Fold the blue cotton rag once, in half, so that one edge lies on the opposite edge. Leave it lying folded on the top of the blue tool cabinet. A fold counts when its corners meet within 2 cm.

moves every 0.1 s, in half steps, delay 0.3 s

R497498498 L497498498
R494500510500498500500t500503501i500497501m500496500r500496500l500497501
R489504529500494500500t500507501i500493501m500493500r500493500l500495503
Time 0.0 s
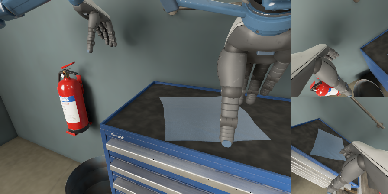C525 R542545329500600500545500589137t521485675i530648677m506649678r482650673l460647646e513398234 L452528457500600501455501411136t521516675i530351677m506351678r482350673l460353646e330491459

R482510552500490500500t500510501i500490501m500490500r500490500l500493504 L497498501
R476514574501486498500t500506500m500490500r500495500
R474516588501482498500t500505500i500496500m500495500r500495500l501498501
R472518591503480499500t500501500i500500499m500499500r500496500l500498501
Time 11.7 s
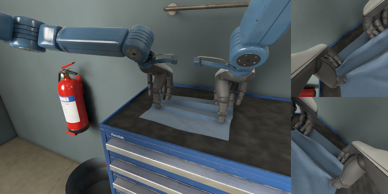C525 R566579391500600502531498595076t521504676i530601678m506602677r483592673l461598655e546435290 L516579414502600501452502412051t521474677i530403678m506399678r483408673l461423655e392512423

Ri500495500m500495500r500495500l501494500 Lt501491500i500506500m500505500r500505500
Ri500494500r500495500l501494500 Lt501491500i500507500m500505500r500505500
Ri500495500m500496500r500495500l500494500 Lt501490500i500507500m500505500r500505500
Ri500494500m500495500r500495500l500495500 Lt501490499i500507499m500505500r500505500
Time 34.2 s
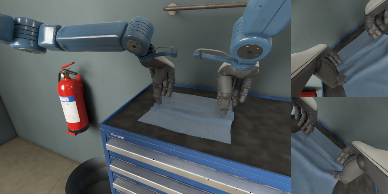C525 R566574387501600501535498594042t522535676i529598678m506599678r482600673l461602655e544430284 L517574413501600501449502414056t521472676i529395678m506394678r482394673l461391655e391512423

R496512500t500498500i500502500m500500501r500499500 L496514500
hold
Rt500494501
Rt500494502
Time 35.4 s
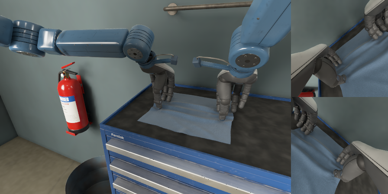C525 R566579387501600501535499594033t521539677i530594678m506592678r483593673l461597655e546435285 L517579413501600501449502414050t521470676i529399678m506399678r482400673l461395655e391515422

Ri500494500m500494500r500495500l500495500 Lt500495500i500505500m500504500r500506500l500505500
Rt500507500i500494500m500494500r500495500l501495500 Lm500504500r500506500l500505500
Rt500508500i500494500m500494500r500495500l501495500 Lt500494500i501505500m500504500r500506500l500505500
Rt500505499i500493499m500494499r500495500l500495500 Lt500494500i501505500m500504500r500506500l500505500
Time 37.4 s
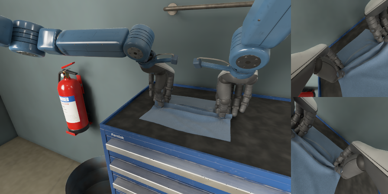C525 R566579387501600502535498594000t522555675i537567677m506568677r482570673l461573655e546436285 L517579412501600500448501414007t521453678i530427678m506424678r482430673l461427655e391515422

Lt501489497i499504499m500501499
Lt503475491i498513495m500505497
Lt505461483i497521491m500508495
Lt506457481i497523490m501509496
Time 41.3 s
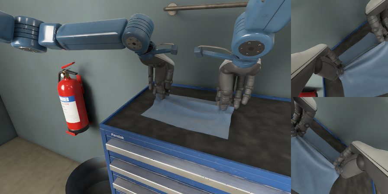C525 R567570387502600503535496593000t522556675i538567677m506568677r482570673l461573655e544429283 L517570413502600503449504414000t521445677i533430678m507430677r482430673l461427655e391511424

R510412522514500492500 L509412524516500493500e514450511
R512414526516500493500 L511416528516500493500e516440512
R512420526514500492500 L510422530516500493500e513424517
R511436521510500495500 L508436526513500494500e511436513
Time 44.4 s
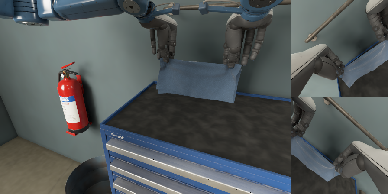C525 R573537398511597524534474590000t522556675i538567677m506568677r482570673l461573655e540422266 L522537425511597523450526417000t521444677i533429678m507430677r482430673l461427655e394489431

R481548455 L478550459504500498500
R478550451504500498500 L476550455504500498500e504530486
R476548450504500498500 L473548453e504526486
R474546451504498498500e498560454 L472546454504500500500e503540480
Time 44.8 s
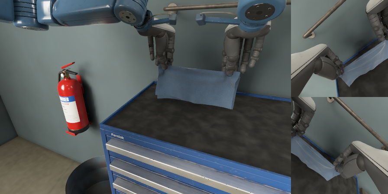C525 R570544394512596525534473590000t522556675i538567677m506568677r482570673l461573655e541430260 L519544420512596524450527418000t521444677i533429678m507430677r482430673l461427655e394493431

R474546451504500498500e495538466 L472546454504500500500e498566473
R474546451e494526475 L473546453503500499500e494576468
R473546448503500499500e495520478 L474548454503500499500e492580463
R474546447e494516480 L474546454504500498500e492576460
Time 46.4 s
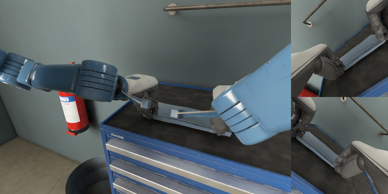C525 R554576360517592536532461586000t522556675i538567677m506568677r483570673l461573655e537450237 L503576386517592535452539422000t521444677i533429678m507430677r482430673l461427655e383541405

L495496497t505463483i494519491m500507496r500498500l500498500
L493496496t503484493i496502498m499492500r499489501l498487502
L490496496t502515499i500477501m499477501r499474501l498475501
R499496497 L490498496t503531501i504469499m500473501r500469501l500473500
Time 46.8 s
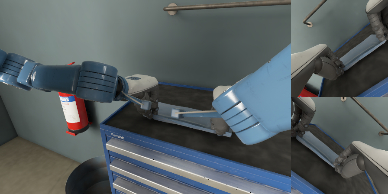C525 R554577360517592535532461586000t522556675i538567677m506568677r482570673l461573655e537450237 L503576386517592535452539422000t521444677i533429678m507430677r482430673l461427655e383541405

L492498498t501536502i501468499m500471501r501479499l502477498
L493494496t500521501i500482499m500483500r501488499l501485499
L484484495496500502500i500495500r500493499l501492499
L474472493492500505500t500507500
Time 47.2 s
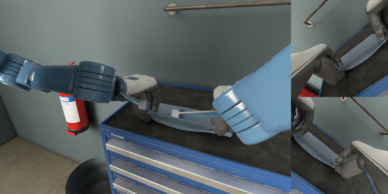C525 R554576360517592535532461586000t522556675i538567677m506569677r482570673l461573655e537450237 L502576385518592535452539422037t522462676i530403679m505405678r482402674l459400656e383542405

L470460496490500505500t500502500i500501500
L470454503486500508500t500499500e500488516
L484454518480500509500e508468529
L503456537477500511500e517448541
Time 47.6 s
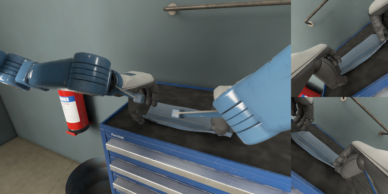C525 R554576360517592535532461586000t522556675i538567677m506569677r483570673l461573655e537450237 L499572384516593532451536420062t522476676i530392678m505393678r482392673l461390655e382542406

L523466559473500514500e524432550
L537480574469500516500e525420555
L547496585469500516500e526406558
L550508587472500516500e528396554
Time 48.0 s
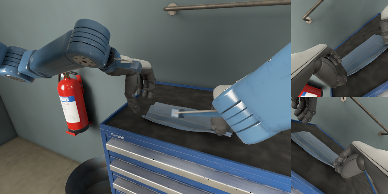C525 R554576360517592535532461586000t522556675i538567677m506569677r482570673l461573655e537450237 L497564388509598518449520416061t522475676i530393678m505393678r482392673l461389655e382537412

L548516586474500512500e529404541
L543516578478500510500e528418527
L534512563482498506500e527434514
L524508545489498503500e522450506
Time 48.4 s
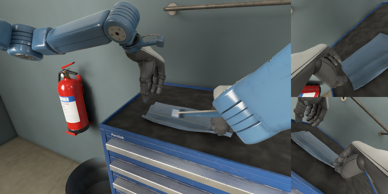C525 R554576360517592535532461586000t522556675i538567677m506569677r483570673l461573655e537450237 L506566404496600497448496415061t522475676i530393678m505393678r482392673l461389655e386519424

L511504523494500499500e515472502
L504498509499500497500
hold
L497496498
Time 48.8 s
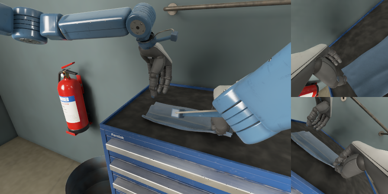C525 R554576360517592535532461586000t522556675i538567677m506569677r482570673l461573655e537449237 L513569416490598485449482416061t522475676i530393678m505393678r482392673l461389655e391504428

L497502498
L496514495499500497500
L496528491498498496500
L495534490498498496500
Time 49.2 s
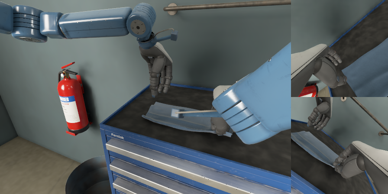C525 R554576360517592535532461586000t522556675i538567677m506569677r482570673l461573655e537450237 L513569416491598485449483416061t522475676i530393678m505393678r482392673l461389655e391503429

L494532491498500496500
L494522494
L494514491
L491506488
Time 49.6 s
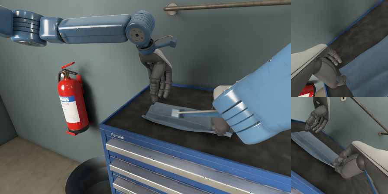C525 R554576360517592535532461586000t522556675i538567677m506569677r482570673l461573655e537450237 L513575415493598484450482415061t522475676i530393678m505393678r482392673l461389655e390506428

L488502485
L486500484
L487500483
L489500484i500501500
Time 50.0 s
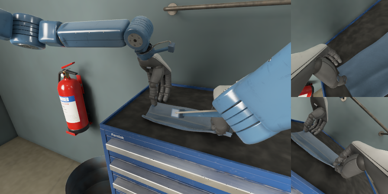C525 R554576360517592535532461586000t522556675i538567677m506569677r482570673l461573655e537450237 L512577413494598484449483416061t522475676i530392678m505393678r482392673l461389655e389509427

L489500484
L489500484e507498497
L489500484
Lm501500500
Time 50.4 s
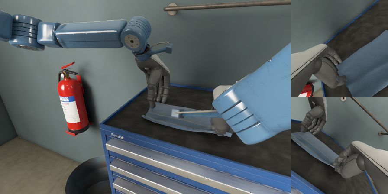C525 R554576360517592535532461586000t522556675i538567677m506569677r483570673l461573655e537450237 L511577410495599484449483416061t522475676i530392678m505393678r482392673l461389655e388510428

L493500496
hold
hold
hold
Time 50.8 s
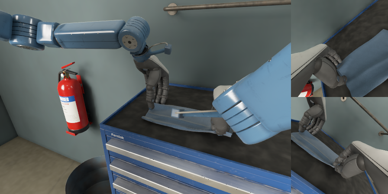C525 R554576360517592535532461586000t522556675i538567677m506569677r482570673l461573655e537450237 L509577408495599484449483416061t522475676i530393678m506393678r482392673l461389655e388510428

hold
Lm499500500
Lt500499500i500502500r500501500l500501500
L495498497499498502500t500496500i500505500m500504500r500505500l500505500
L496496495t500495500m500505500
L497494493500496500500i500505500r500505500l500505500
L497494493500494500500t499496500i500505500m500505500r500505500l500505500
L495496492502494501500t499497500m500504500
L495498492504496500500t500496500
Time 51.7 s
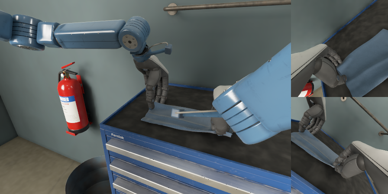C525 R554576360517592535532461586000t522556675i538567677m506569677r482570673l461573655e537450237 L509577407494598483450483415052t522471676i530397678m506397678r482397673l461394655e388510428

L496500491508496498500t500499500i500501500m500500501r500502500l500502500
L496500491509494496500t501492499i500505499m500502500r500505500l500505500
L495502490512496496500t500499500i500501500m500501500r501500500l500499500
L493506493515498495500i500499500r500498500l500498500
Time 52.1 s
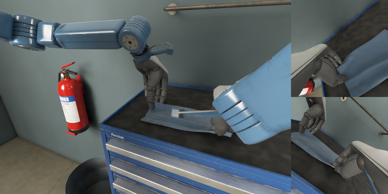C525 R554576360517592535532461586000t522556675i538567677m506569677r483570673l461573655e537450237 L509577406495599485453484413044t521467676i530402678m506401678r482401673l461398655e389510427

L494508494516500493500r500497500
L496508495514500492500t500501500
L495510497m500499500
L495510497504500498500
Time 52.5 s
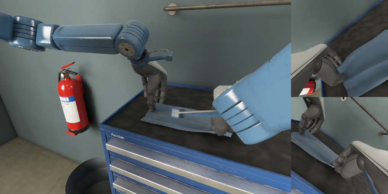C525 R554576360517592535532461586000t522556675i538567677m506569677r482570673l461573655e537450237 L509578405499600494455494411041t522465676i530403678m506402678r482401673l461398655e389511426

Lm500498501
Li500498501
Lt500501501m500498501
Lt500497500i500501500m500500501r500504500l500504500
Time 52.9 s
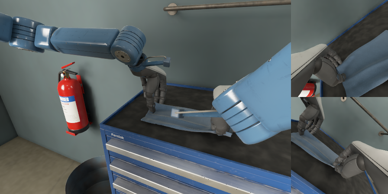C525 R554576359517592535532461586000t522556675i538567677m506569677r483570673l461573655e537450237 L509579405502600500455501411041t521465676i530403678m506403677r482401673l461398655e389512426

Lt500494499i500502499m500501500r500506500l500506500
L497510498t500498499i500499499m500498500r500502500l500502500
L494510494t500507500i500492500m500492500r500491500l500492501
L494508491501502498500t500515501i500486501m500487501r500486500l500485500
L492508490t500517501i500486501m500487501r500485500l500485500
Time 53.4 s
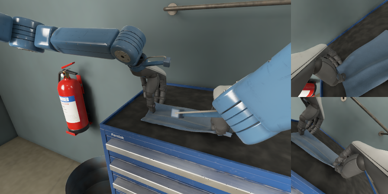C525 R554576359517592535532461586000t522556675i538567677m506569677r482570673l461573655e537450237 L509579405502600500455501411039t521464676i530403678m506403677r482404673l461401655e389512426

L491508492500500500500t500516501i500489501m500489501e505500496
L491508492t500514501i500496500r500496500
L493508493t501512501i500499500m500496501
L493508493t501510501
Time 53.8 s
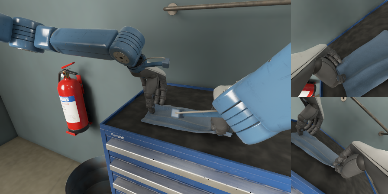C525 R554576360517592535532461586000t522556675i538567677m506569677r482570673l461573655e537450237 L508579404503600501454502411056t521470676i530392678m506392678r482392673l461389655e389512426

L494510491i500501500
L494510491
hold
Lm500498501
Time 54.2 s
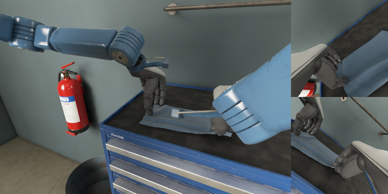C525 R554576360517592535532461586000t522556675i538567677m506569677r482570673l461573655e537450237 L508579403503600500455502411070t521479676i530388678m506388678r482388673l461385655e389512426

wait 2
L495496497t501500500i500503500m500501500r500503500l500502500
L493484496t500494500i500506500m500505500r500507500l500505500
L493476496501494498500t500489500i500509500m500509500r500510500l500508500
L490474496502490501500t500488500i500511500m500512500r500511500l500510500
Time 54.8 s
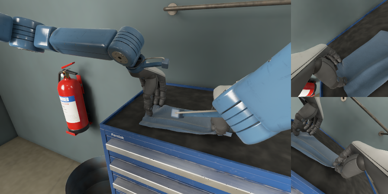C525 R554576360517592535532461586000t522556675i538567677m506569677r483570673l461573655e537450237 L507579402502600500455501411070t521479677i530389678m506388678r482388673l461385655e389512426

L489484495501484503500t500489500i500505500m500505500r500505500l500509500
L488494493499480502500t500497500i500505500m500504500r500504500l500504500
L486500492498480503500t500497500m500503500l500503500
L487500494500480504500t500495499i500505500m500503500e520502479
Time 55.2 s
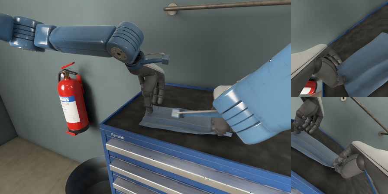C525 R554576360517592535532461586000t522556675i538567677m506569677r483570673l461573655e537450237 L506576401502600501458502409052t521471677i530398678m506397678r482398673l461393655e390511426

L489498495501484503500t501480495i500511497m500506498e518498483
L491498495500490500500t500499500i500499500m500501500
L495498497500496500500i500496500
hold
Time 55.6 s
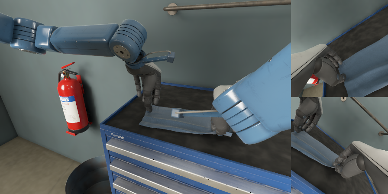C525 R554576360517592535532461586000t522556675i538567677m506569677r482570673l461573655e537450237 L504575400501600500471500404041t522465677i530403678m506402678r482402673l461399655e392513422

hold
hold
hold
hold
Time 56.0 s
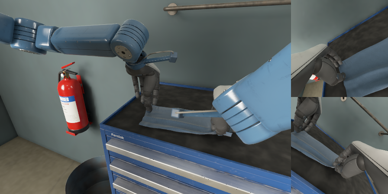C525 R554576360517592535532461586000t522556675i538567677m506569677r482570673l461573655e537450237 L504575400501600500476500403038t521463676i530403678m506403678r482402673l461399655e393513421

hold
L497498501
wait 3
Li500486501r501488501l503490500
Li499483502r501484502l502485499
Li500483501r501484502l502485499
Li501483500r500484501l500486498
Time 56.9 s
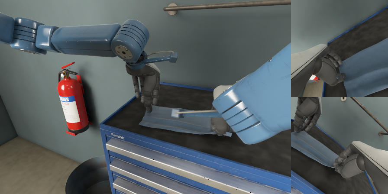C525 R554576360517592535532461586000t522556675i538567677m506569677r482570673l461573655e537450237 L504575400500600500476500403040t521464676i530402678m506403678r482402673l461399655e393513421

Li501483499r499483500l499486497
Li501483499r499483500l498486497
Li501483498r499483499l497486496
Li501483497r499483498l497487495
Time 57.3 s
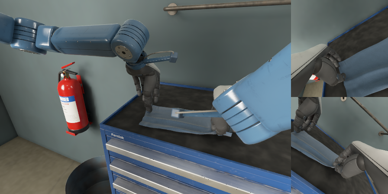C525 R554576360517592535532461586000t522556675i538567677m506569677r483570673l461573655e537450237 L504575400500600500476500403052t521464677i530378679m506403678r483380675l463379654e393513421

Li501483496r499483497l497487495
Li501484495r499483496l497487494
Li501484494r499484495l497487493
Li501484493r499484494l497488493
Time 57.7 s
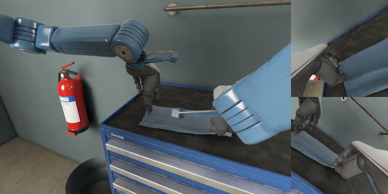C525 R554576360517592535532461586000t522556675i538567677m506569677r482570673l461573655e537450237 L504575400500600500476500403063t521464677i531356676m506403678r482357674l459361649e393513421

Lt499505500i501484493r499484493l497488492
Li501486492r499484492l497490493
Li501489493r499488494
Li501491494r499492496
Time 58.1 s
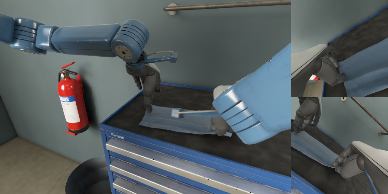C525 R554576360517592535532461586000t522556675i538567677m506569677r482570673l461573655e537450237 L504575400500600500476500403074t521464677i533335669m506403678r480336667l455344640e393513421

Li500497498r499495498
Li500499500r499496498
Li500499500
hold
